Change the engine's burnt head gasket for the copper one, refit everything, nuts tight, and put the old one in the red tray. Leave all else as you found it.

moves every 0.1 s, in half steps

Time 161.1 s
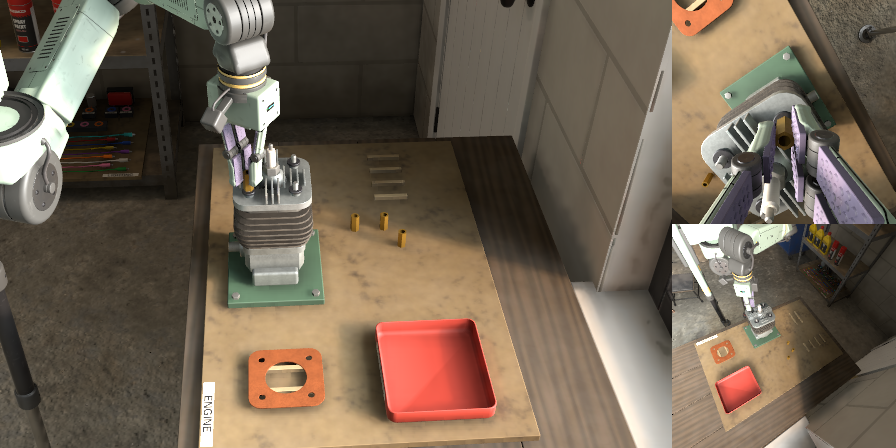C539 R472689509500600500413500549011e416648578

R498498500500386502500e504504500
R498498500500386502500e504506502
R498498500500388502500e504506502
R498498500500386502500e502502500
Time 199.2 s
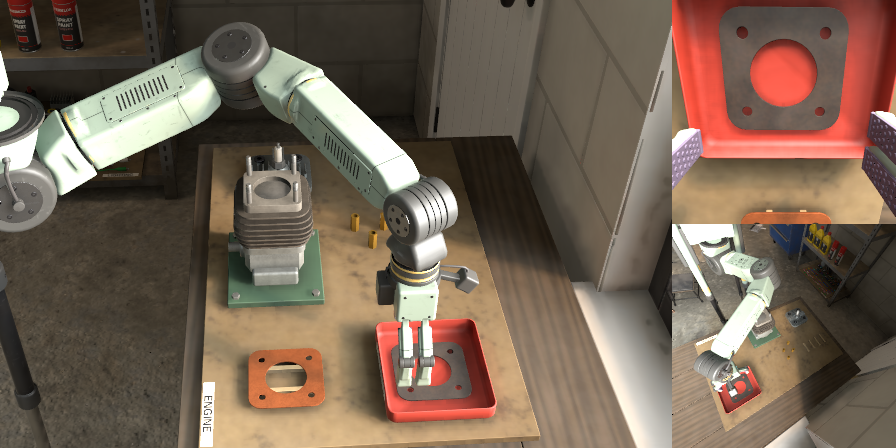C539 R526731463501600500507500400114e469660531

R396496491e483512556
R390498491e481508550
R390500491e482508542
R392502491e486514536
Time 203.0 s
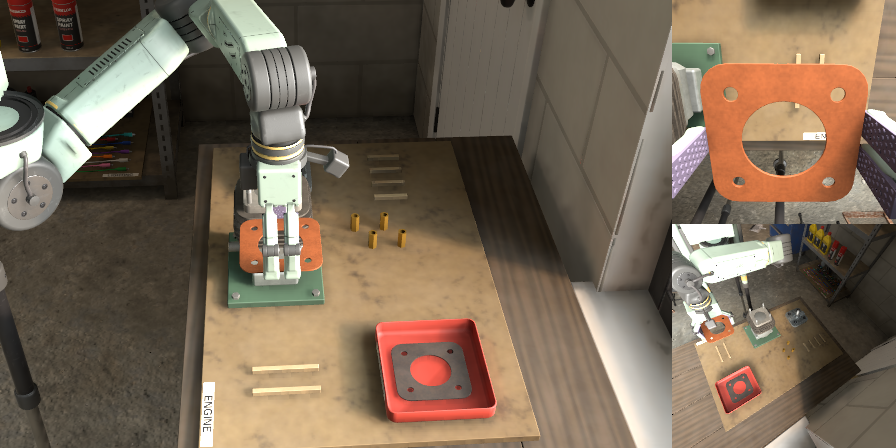C539 R485689474501600499507499400106e452650554

R489470608
R489488616
R489498614e431522571
R487502616
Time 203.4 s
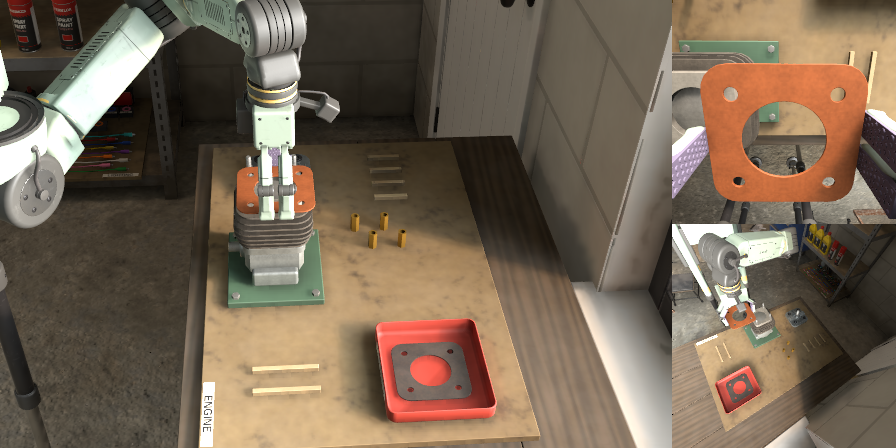C539 R482686499500600499507499400106e437653569

R487508612
R489516598e427516547
R493524574e428492531
R496530540e452488517
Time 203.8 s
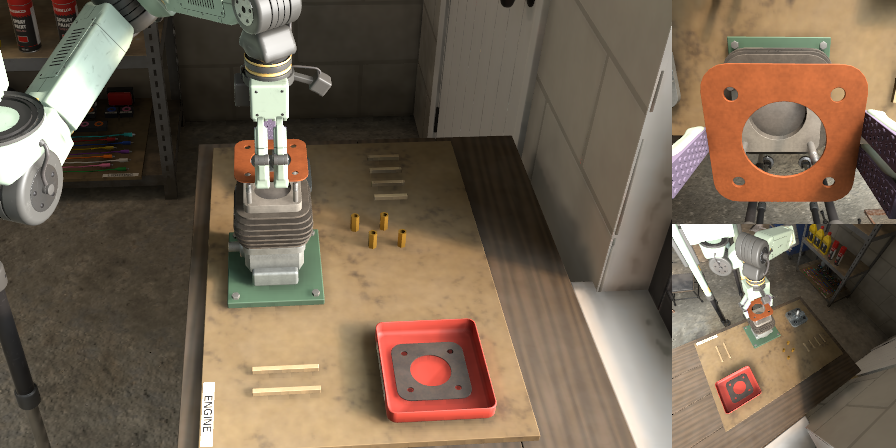C539 R480690518500600499507499400106e421657580

R500524512e482496506
R502512502
hold
hold
hold
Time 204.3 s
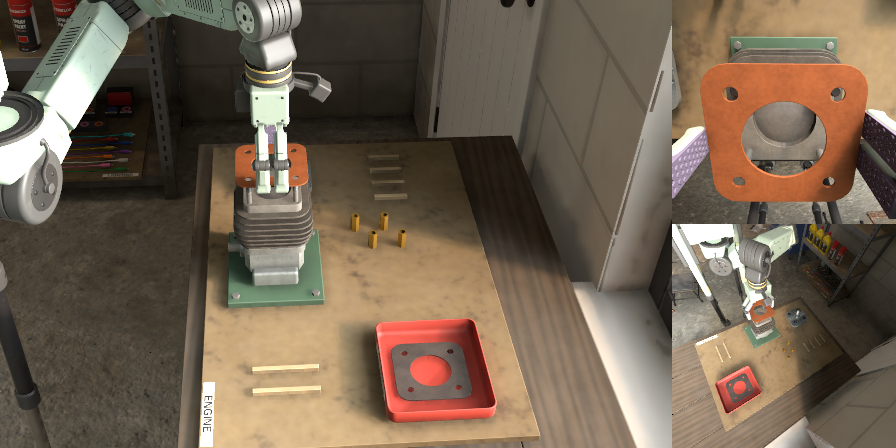C539 R480693518500600500507500400106e419656581

R498502498
R498506498
R498508500
R500508500
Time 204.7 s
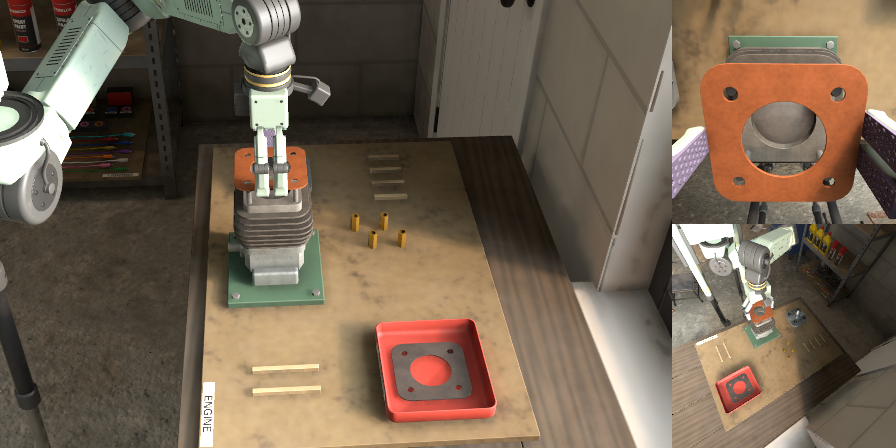C539 R479694518500600500507500400106e419657581

R500510500
R500510500
R500510500
R500508500
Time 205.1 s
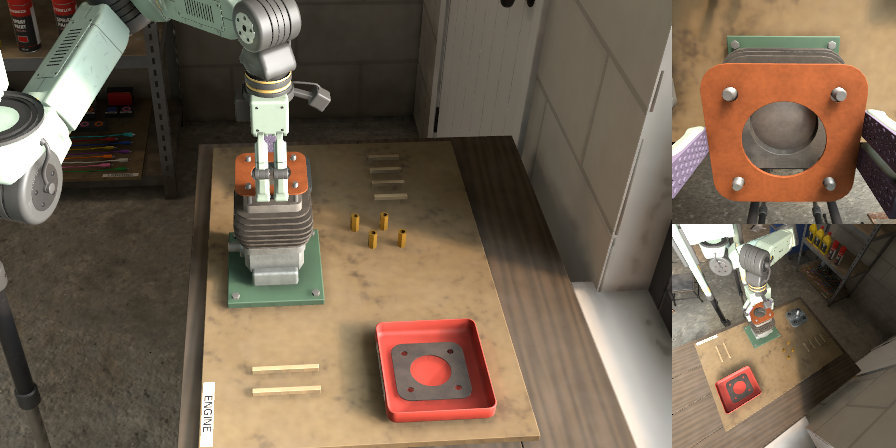C539 R479697518500600500507500400106e419658581

R500508500
R500510500
R500510500
R500510500
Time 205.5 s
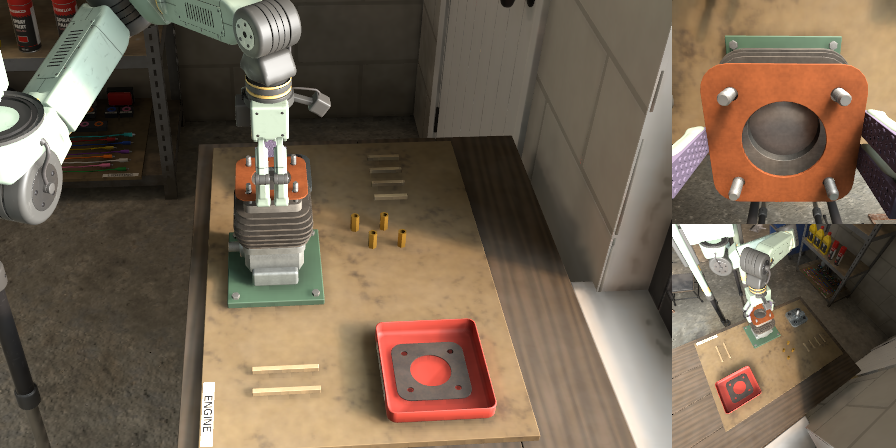C539 R480699518500600500507500400106e419659582

R500510500
R498510500
R498508500
R500508500
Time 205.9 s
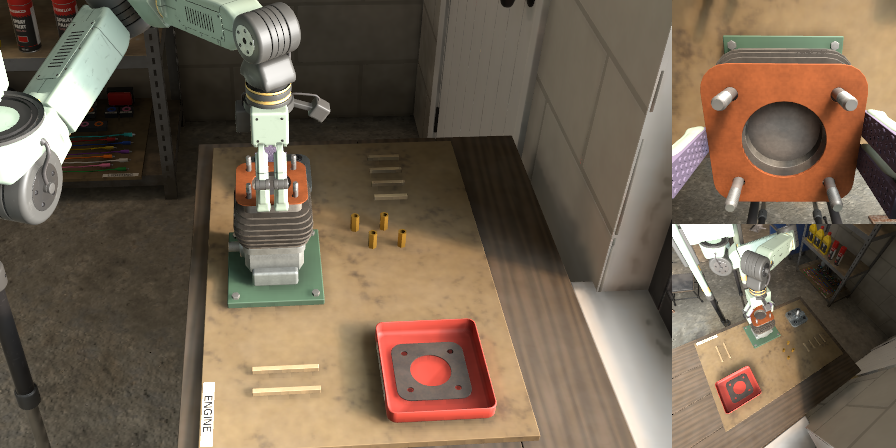C539 R479701518500600500507500400106e419660582

R500510500
R500510500
hold
hold
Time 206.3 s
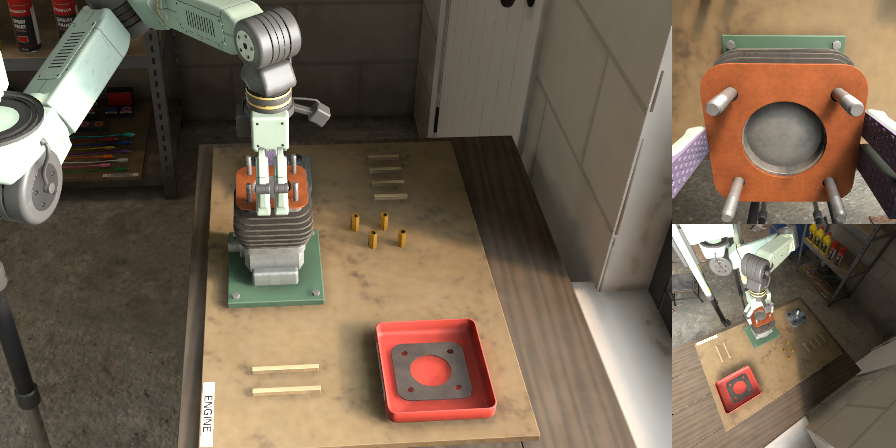C539 R479703518500600500507500400106e419660583

R500502500500500500512
hold
R500500500
hold
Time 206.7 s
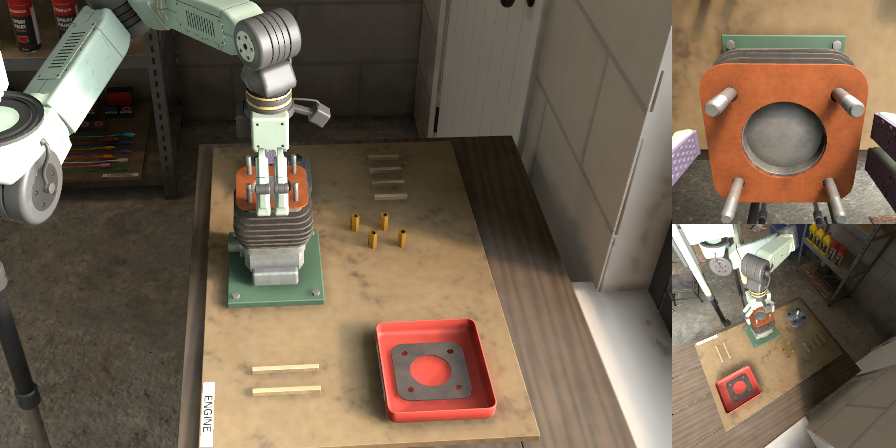C539 R479703518500600500507500400118e419661583

hold
hold
R500496500
R500480500
R500460500
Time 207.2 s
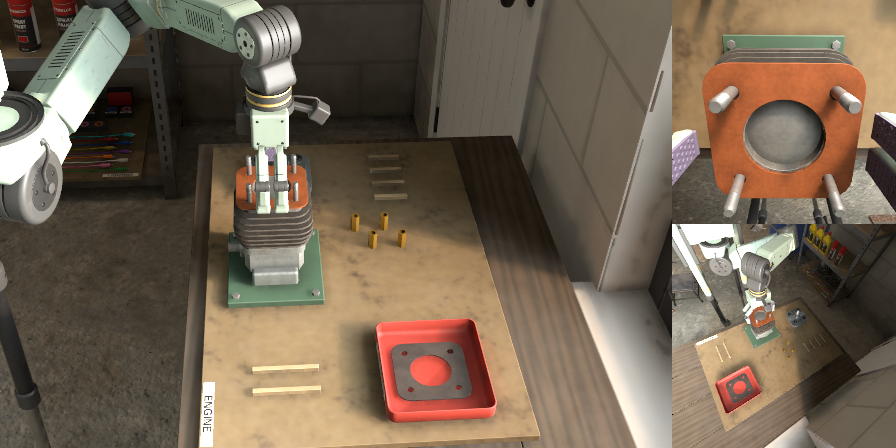C539 R479701518500600500507500400118e419660582

R500444500
R500440506
R500456532
R499474564
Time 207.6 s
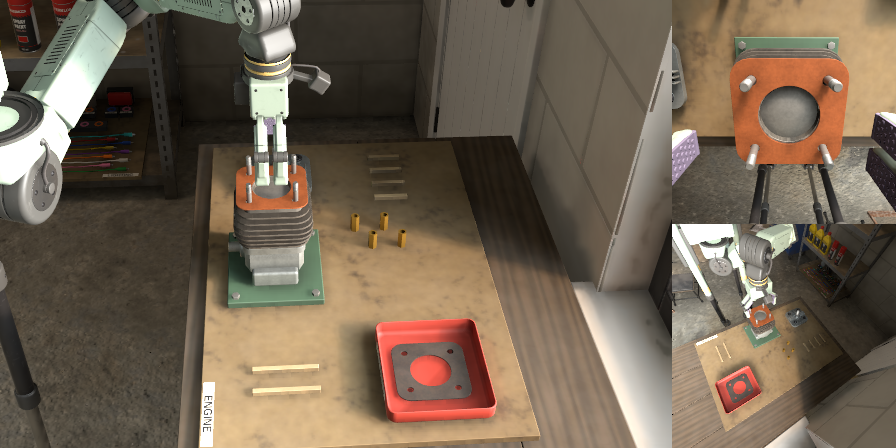C539 R479690521500600500507500400118e417655581

R499488594e446512523
R501498610e430502521
R499500616500500500500e436504517
R499502616e442500511
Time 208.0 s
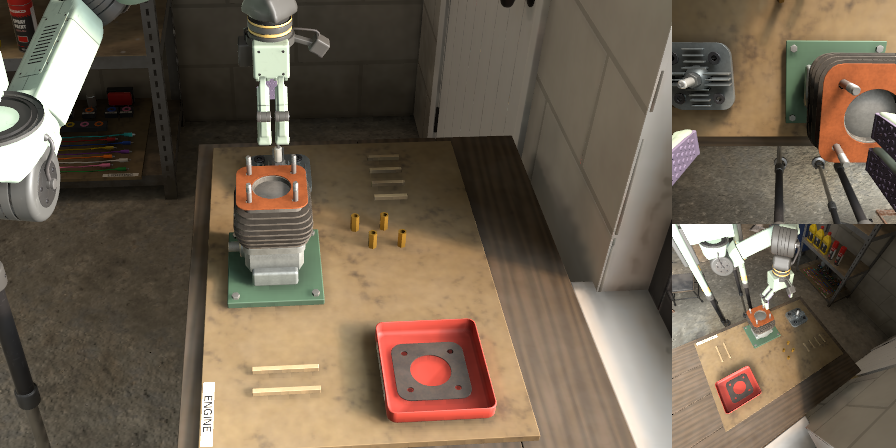C539 R479688544500600499507499400118e404657585

R499512616e446498507
R499524614e456512511
R501550602e468530514
R501576584e466520510
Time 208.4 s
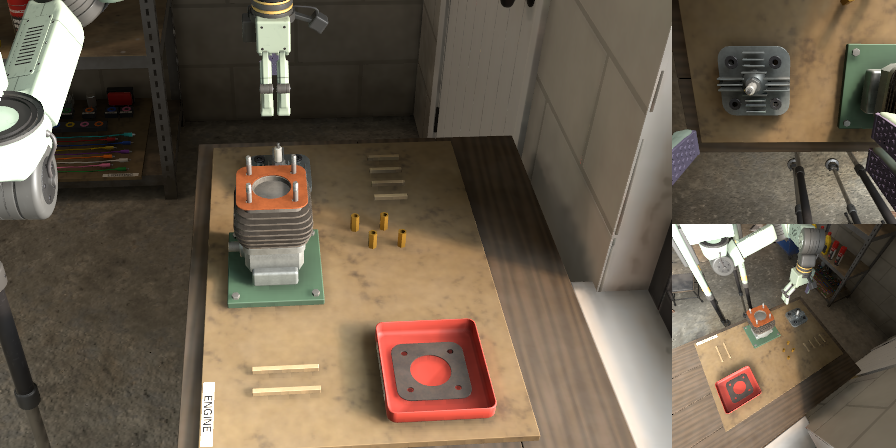C539 R479694569500600499507499400118e395660588

R501590554e470520508
R500594532e480532510
R500582514
R502554504
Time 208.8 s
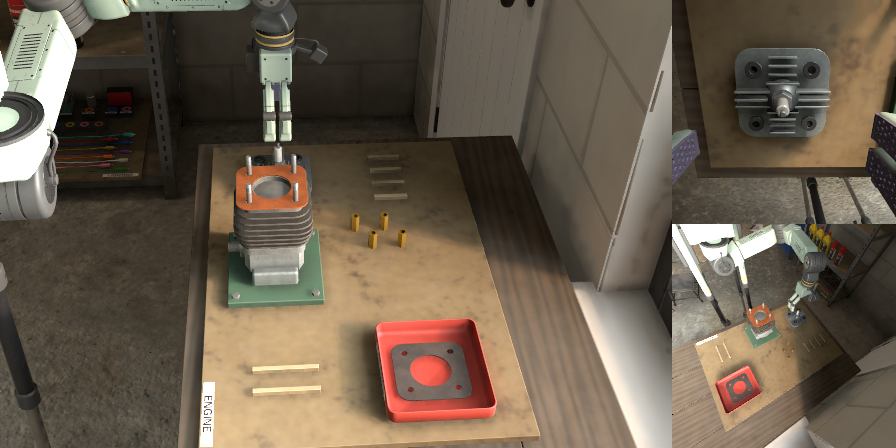C539 R478711577499600499507499400118e390666589

R500524500
hold
hold
hold
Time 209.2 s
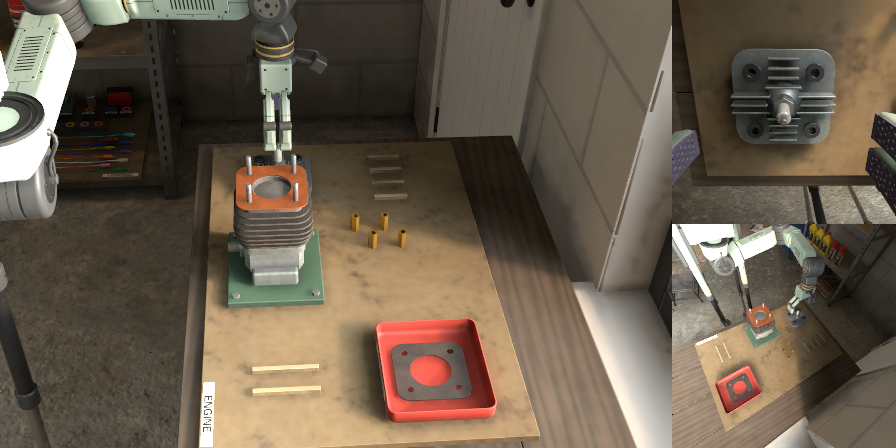C539 R478716577500600500507500400118e390668590

R502514498500500500460
R502530498500500500460
R500536500500500500460
R500536500500500498460
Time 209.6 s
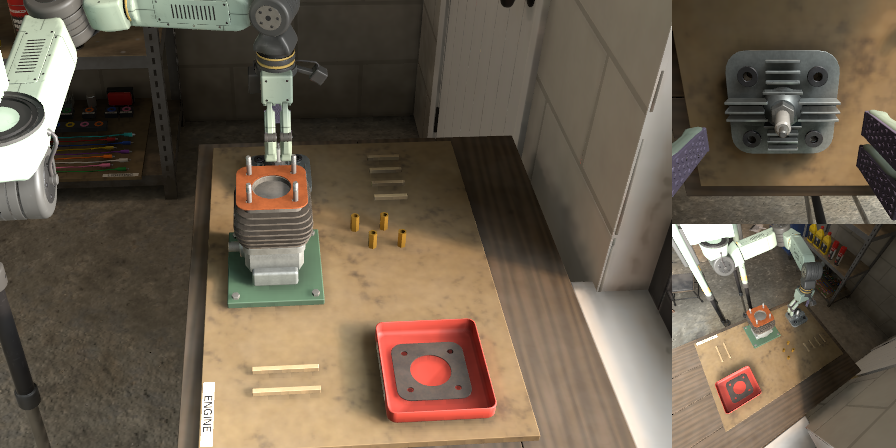C539 R479722577500600500507500400104e390670590

R500536500500500498460
R500536500500500500460
R500532500500500500460
R500528500500500500460
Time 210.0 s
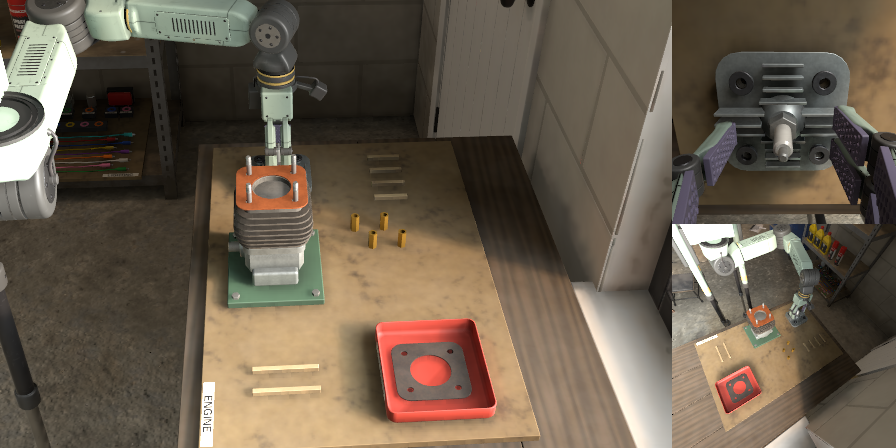C539 R479729577500600500507500400072e389674591

R500516500500500500460
R500506500
hold
hold
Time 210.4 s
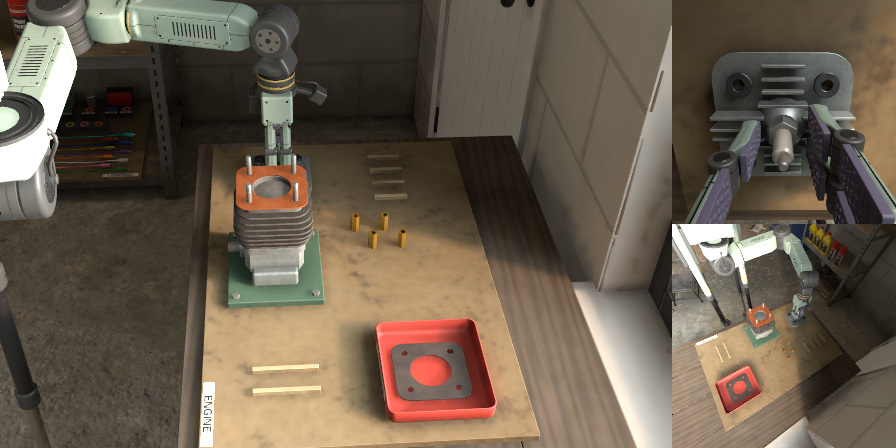C539 R479731577500600500507500400033e389675591

hold
R500500500500500500468
hold
hold
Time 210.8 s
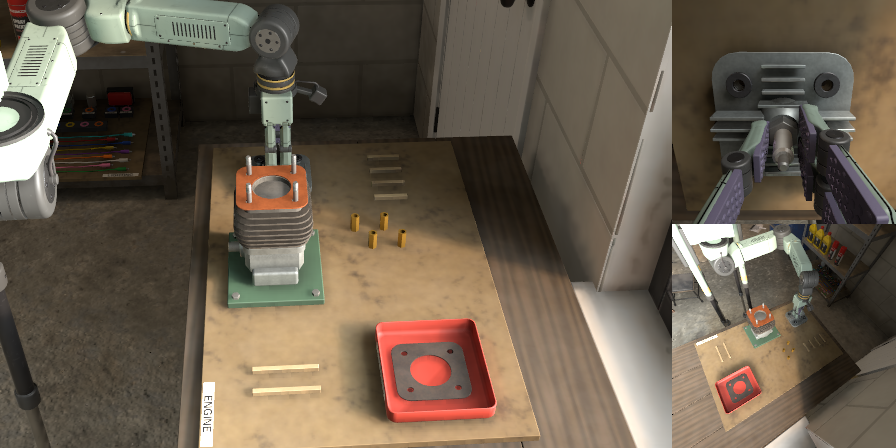C539 R479731577500600500507500400020e389675591

hold
hold
hold
R500496500
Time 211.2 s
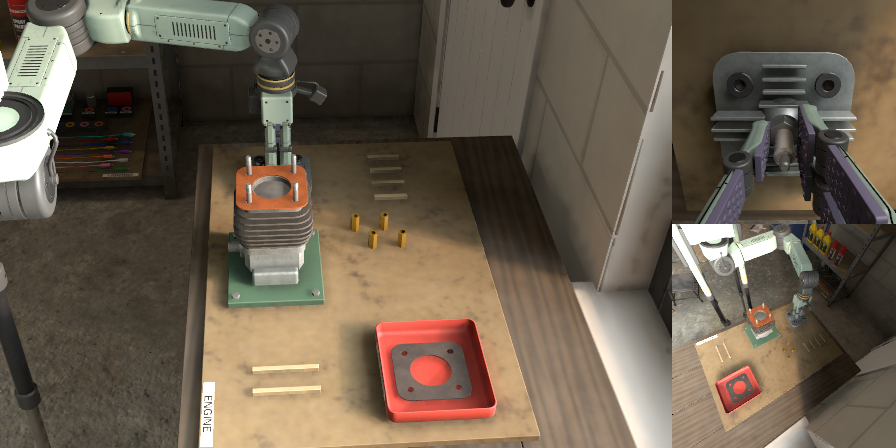C539 R479731577500600500507500400020e389675591

R500480500
R500458500
R500430500
R500406500
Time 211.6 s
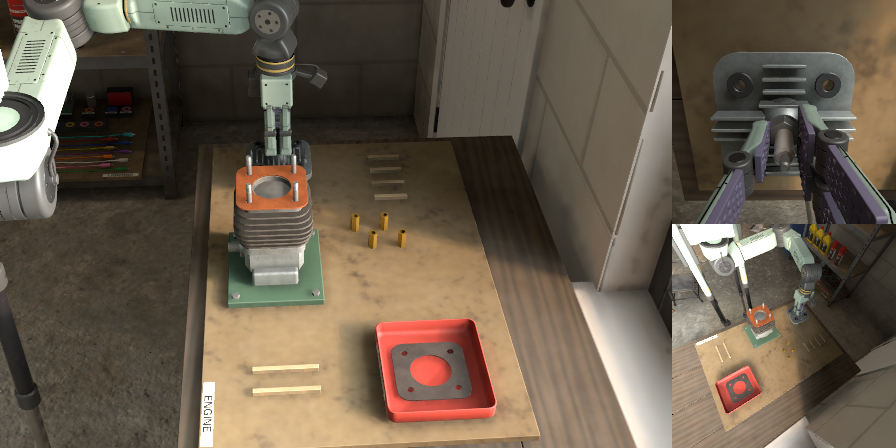C539 R479721577500600500507500400020e390671591

R500396500
R500392500
R500396496
R500396488
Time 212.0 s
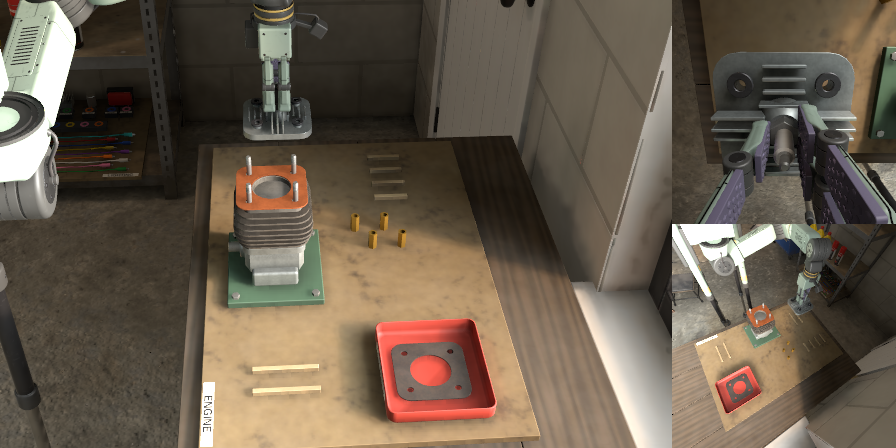C539 R479697577500600500507499400020e391660587

R500402472
R499408454e524468486
R499426434e534488494
R501442416e538492494
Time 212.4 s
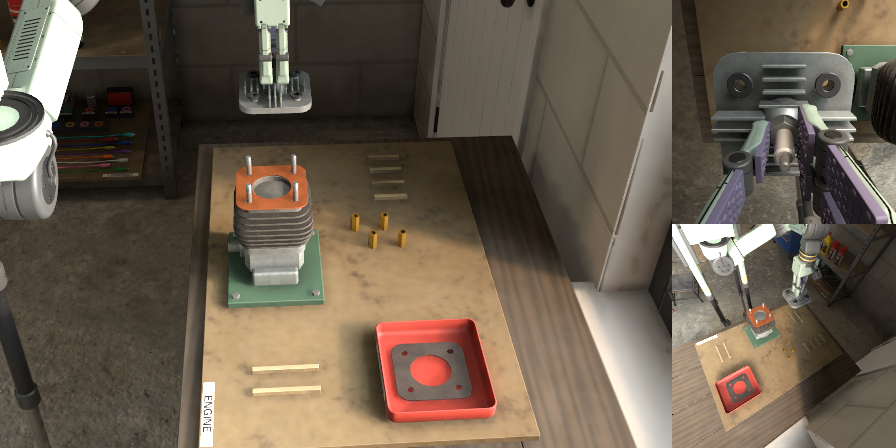C539 R479679565500600500507500400020e396653584

R501466406e536490490
R501480400
R501490398e538488488
R499496398e542490488
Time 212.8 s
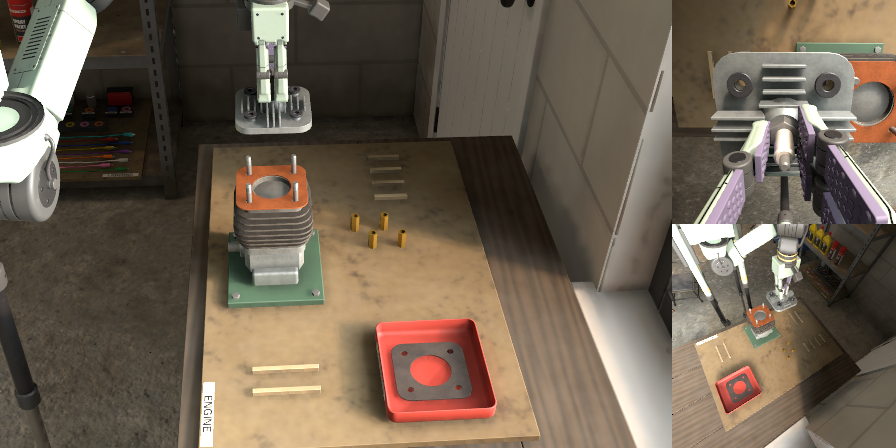C539 R479676542500600500507500400020e404650582

R501498394
R501500398
R499506412
R499512428
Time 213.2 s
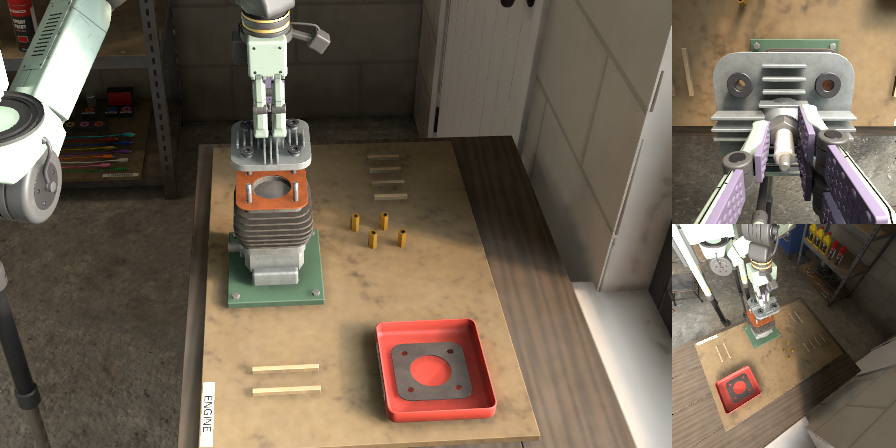C539 R479677522500600500507500400020e413645577

R502518460
R502520486
R500512498
hold
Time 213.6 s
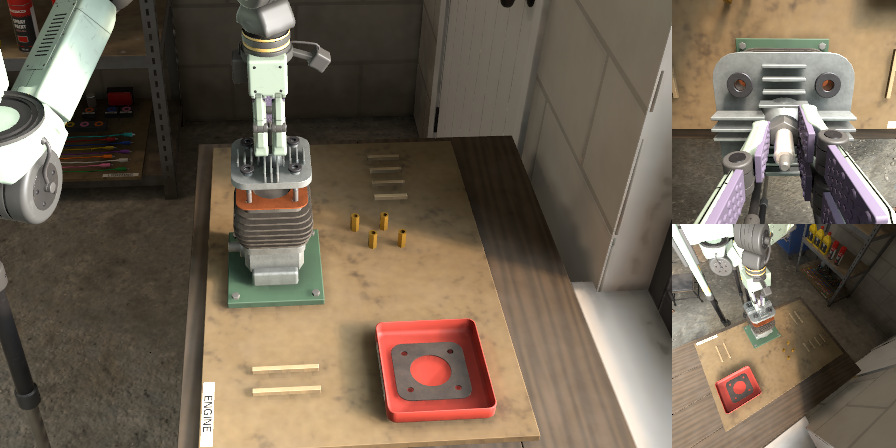C539 R479681518500600500507500400020e415645577

hold
R500496502
R500498502
R500502502
R500504502
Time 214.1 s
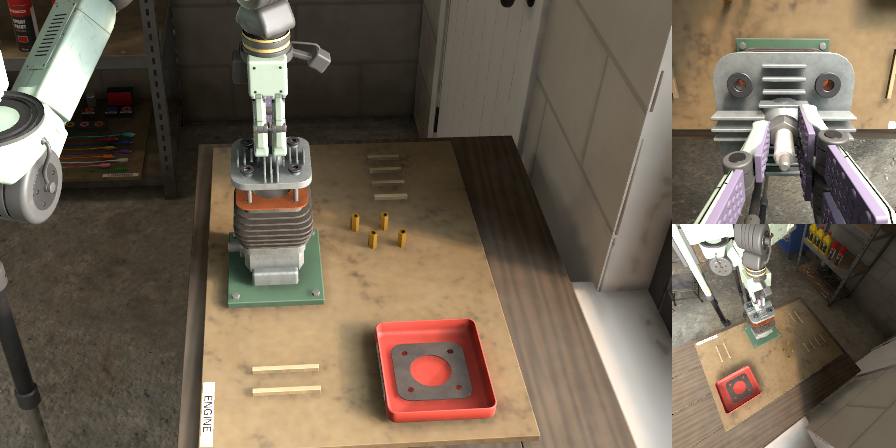C539 R479682518500600500507500400020e415645577

R500506502
R500506500
R500506500
R500506500
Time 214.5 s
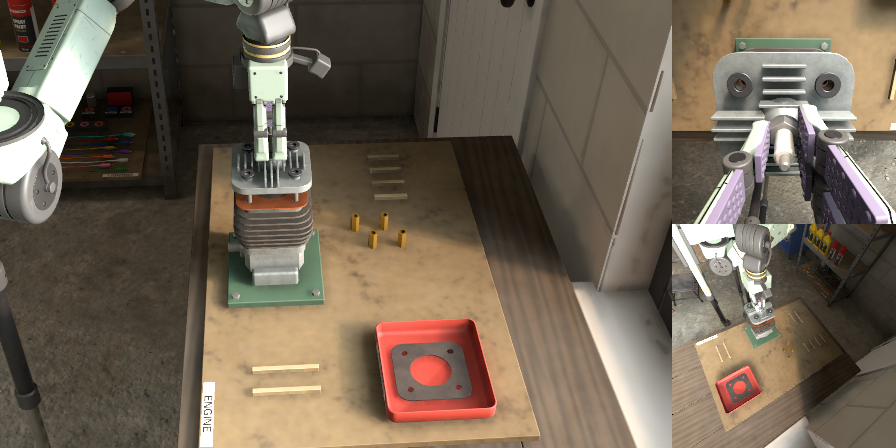C539 R480684518500600500507500400020e415646577

R500508500
R500506500
R500506500500500502500
R498506500
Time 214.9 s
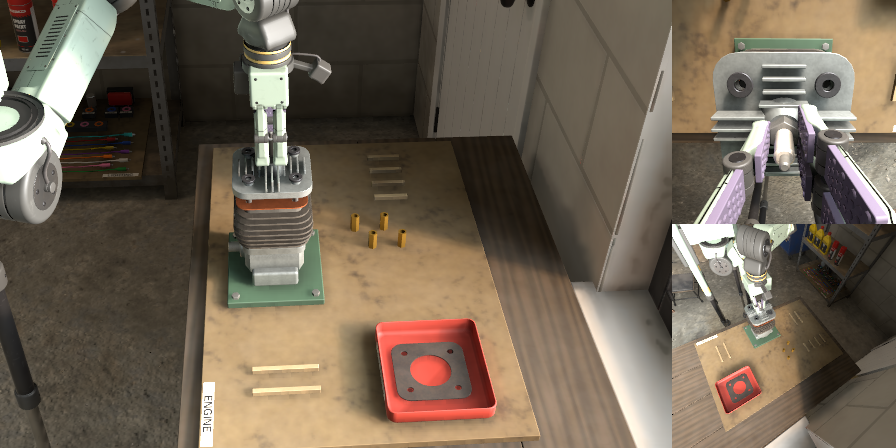C539 R480686518500600500507500400020e415647578

R498506500
R500508500
R500508500
R500506500
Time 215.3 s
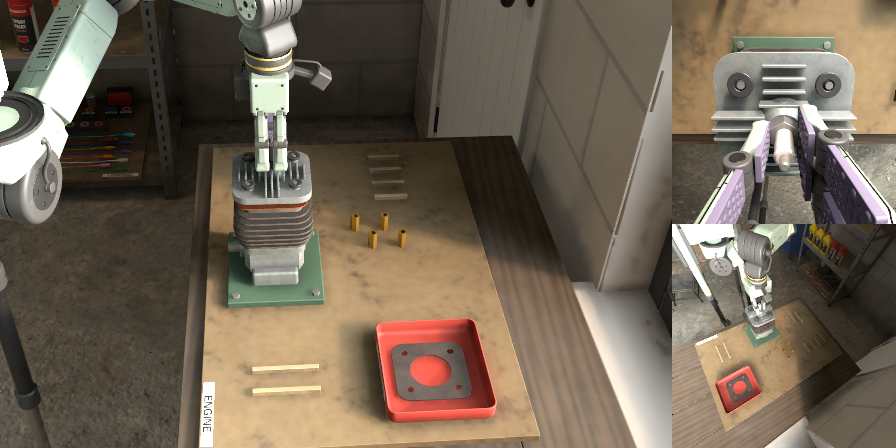C539 R480688518499600500507500400020e415648578

R500506500
R498506500
R498506500
R500504500
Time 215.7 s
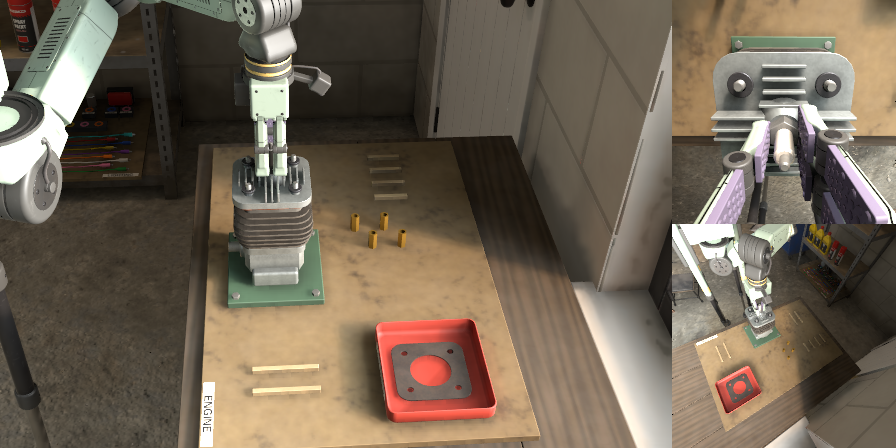C539 R479691518500600500507500400020e415649579

hold
hold
R500500500500500500512
hold
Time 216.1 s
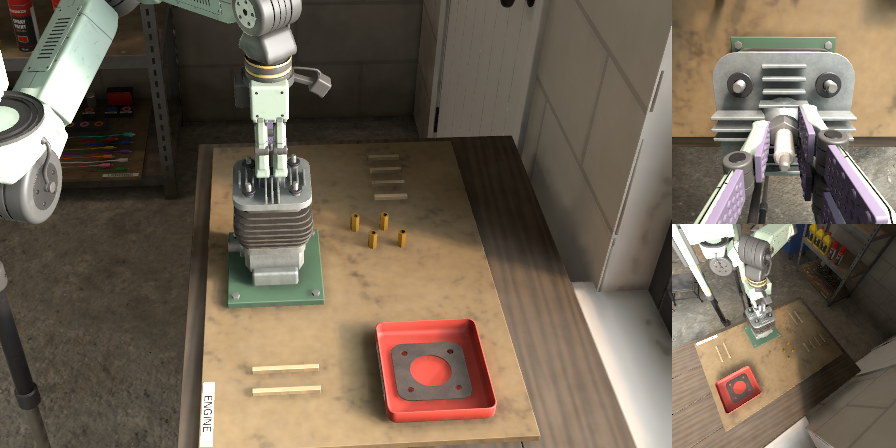C539 R480691518500600500507500400020e415649579

hold
hold
R500496500
R500478500
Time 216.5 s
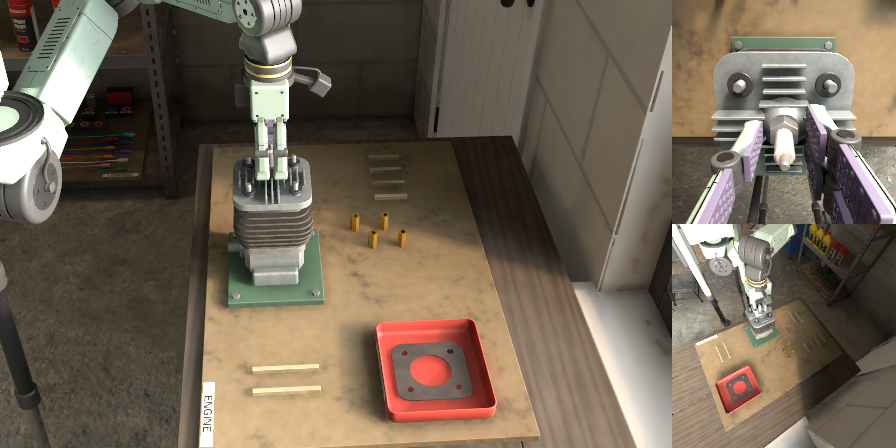C539 R480691518500600500507500400032e415649579

R500456500
R500438500500502500500
R506434502500506500500
R530450510502518500500
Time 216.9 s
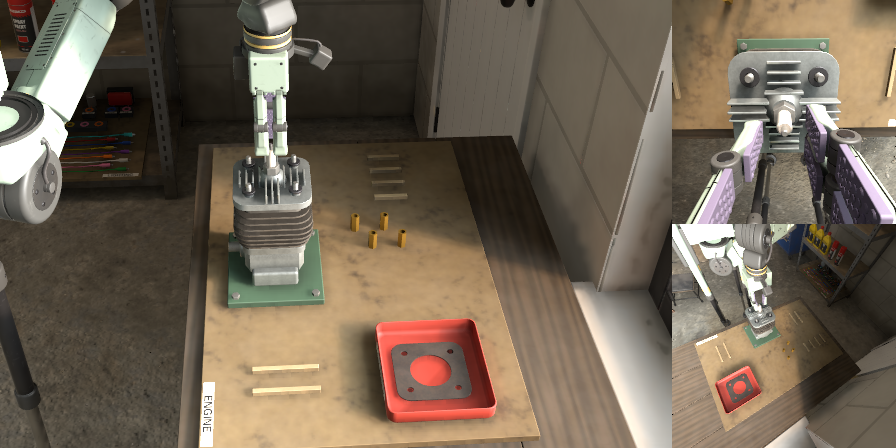C539 R480680518500600500506500400032e415644576

R558472521502534500500
R586490531500544500500
R604502537500548500500
R608514539500552500500
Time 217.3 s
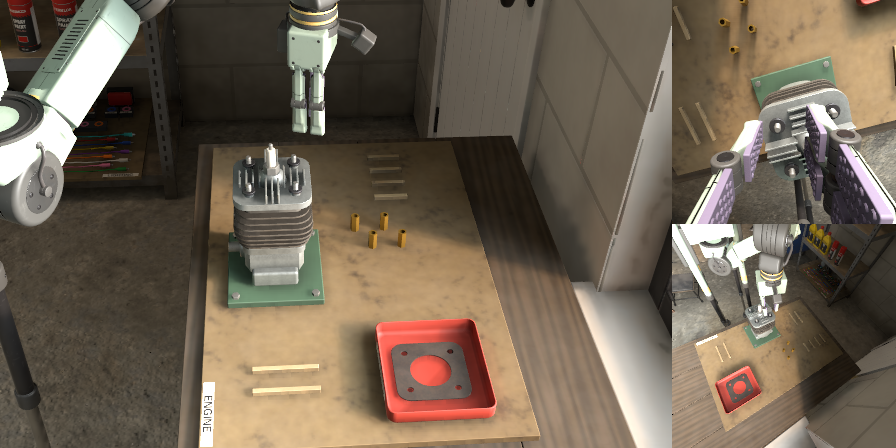C539 R498674525499600500474499403032e429648572

R602530537500556498500
R586558533500562498500
R568586525502566498500e532542498
R544606515502564496500e510542512
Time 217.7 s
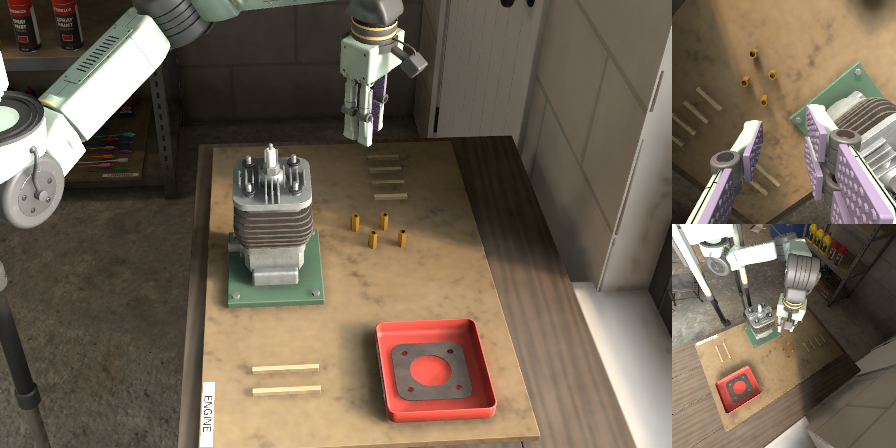C539 R515683532498600499438498421032e441657569

R522614510500558496500e500552522
R510620506500554498500
R504618500500550498500
R500616498500548498500
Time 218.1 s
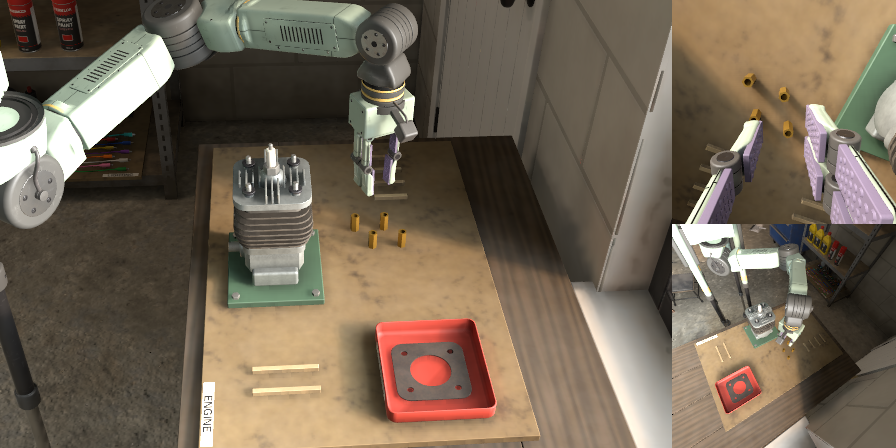C539 R520712533499600500409499459032e441670573

R498600500500542498500
R498576500500528500500
R500548500500512500500
R500522498
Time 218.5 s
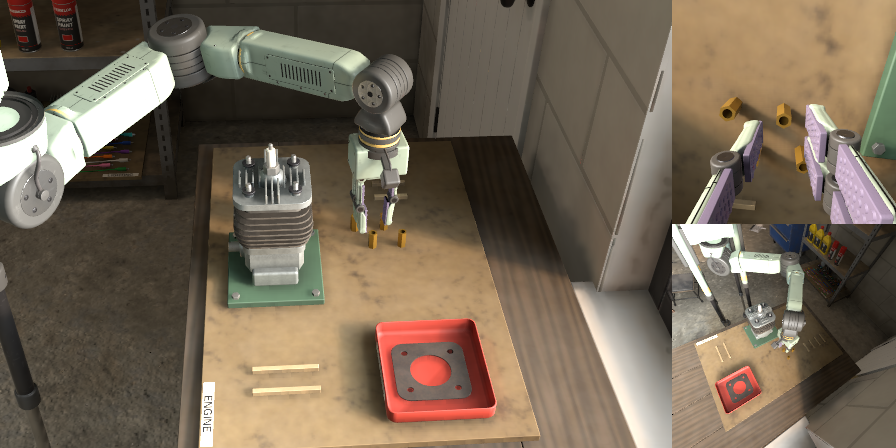C539 R520729533500600500402500480032e441679576

hold
hold
R500502500500502500489
R500514500498504500500
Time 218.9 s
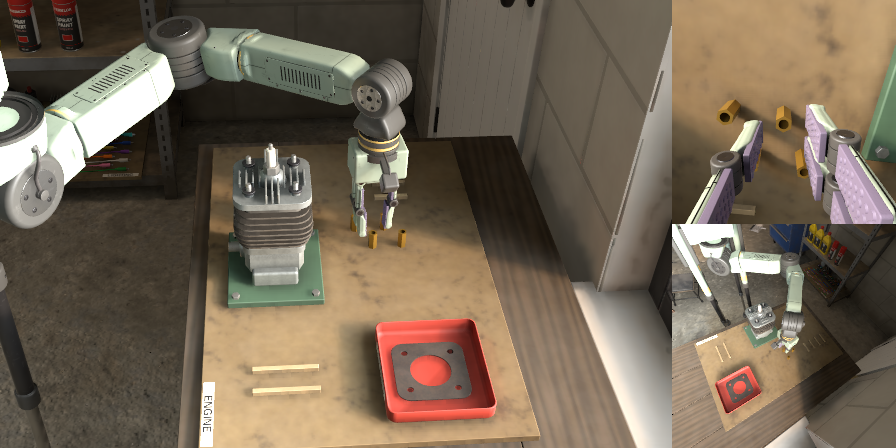C539 R520730533500600500402500481032e441679576

R500528500498506500500
R500534500500506500500
R500532500
R500518500
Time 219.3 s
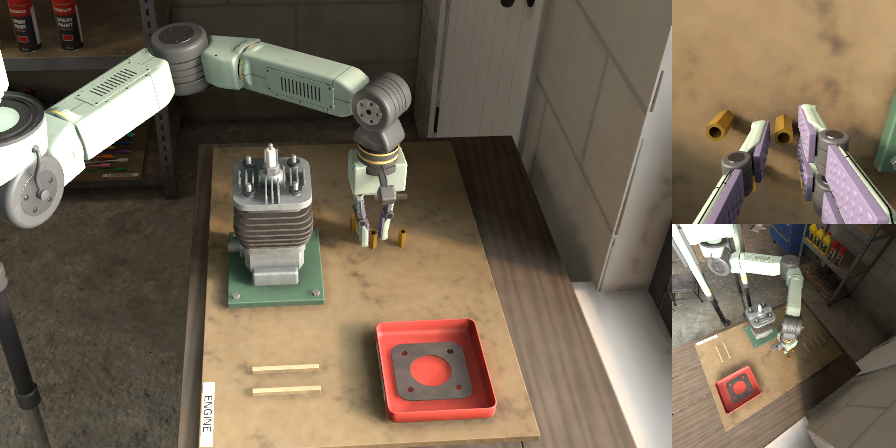C539 R520737533500600500401500484022e441683576

hold
hold
R500500500500500500479
hold
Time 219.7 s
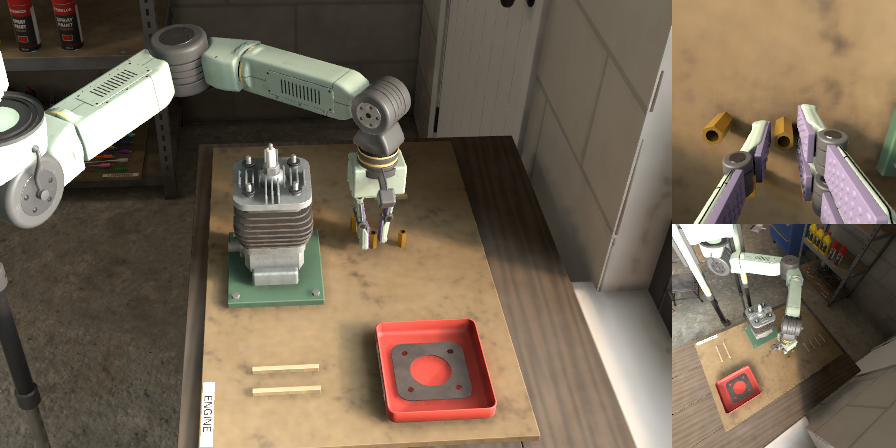C539 R520738533500600500401500484020e441683576

hold
hold
hold
hold
